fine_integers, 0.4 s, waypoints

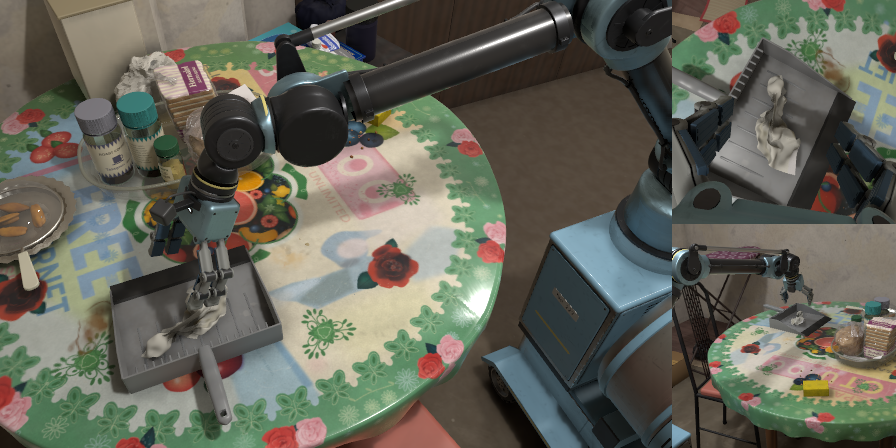R 341 968 117, -12 46 -88, 97 26 0, 112. Camera -241 959 832, 62 -26 -75, -39 -92 0
34090,96833,11655,-16608,-21588,-4220,11218

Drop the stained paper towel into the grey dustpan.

33640,92805,19626,-16600,-21578,-4225,11974
